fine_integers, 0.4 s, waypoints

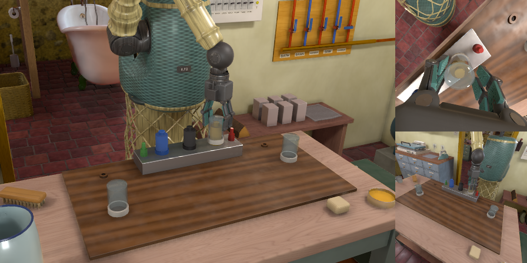R 621 -9 135, 1 1 -100, 78 63 1, 64. Camera 1878 -522 731, -85 30 -42, 32 95 3
62090,-902,13541,13587,28309,139,6378

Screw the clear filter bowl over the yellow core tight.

61974,-946,13545,11052,29347,85,6376
